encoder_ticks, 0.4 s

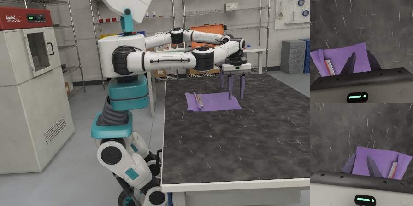R joints 87 14 -83 62 -95 94 -34, 569 -90 197, -1 0 -100, -99 15 1, 44. L joints 99 13 -111 51 -71 82 -63, 604 138 197, -1 0 -100, 99 -15 -1, 44. Torso joints 305. Base. Camera 107 -1285 606, 4 95 -31, 99 -8 -9
3036,2210,1103,2757,964,3122,1664,44,3177,2199,789,2633,1243,2983,1327,44,305,0,0,2048

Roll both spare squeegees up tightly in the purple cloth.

3039,2190,1100,2702,958,3113,1630,44,3162,2160,793,2552,1241,2991,1289,44,305,0,0,2048
